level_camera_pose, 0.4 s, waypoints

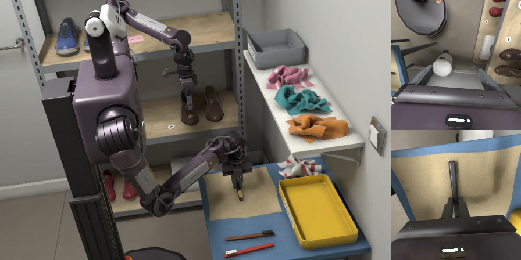R 55 1191 1327, 1 100 0, 100 -1 9, 13. L -123 1026 1715, 0 100 0, -12 0 99, 110. Base. Camera 1207, -5 57 82, 100 9 0
R514798582501600500600499509013 L469757679500600500488500599110 B500500500

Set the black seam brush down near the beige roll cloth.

R514798582500600500600500510024
